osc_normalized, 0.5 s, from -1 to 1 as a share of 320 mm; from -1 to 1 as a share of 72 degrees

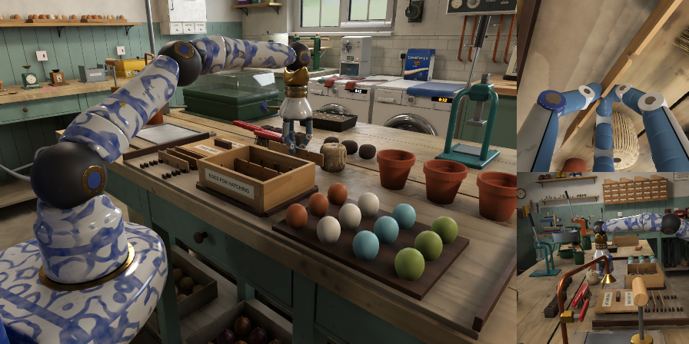R 644 -166 61, -1 0 -100, 95 -30 -1, 0, tips 0 -9 146, 6 5 145, -5 5 146. Base. Camera -300 -538 386, 83 43 -36, 46 -89 -2

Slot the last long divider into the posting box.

[-0.333, 0.050, 0.181, 0.035, 0.179, 0.065, 1.00, 0.000, 0.000, 0.000, 0.000, 0.000, 0.000, 0.000, 0.000, 0.000, 0.000, 0.000, 0.000]
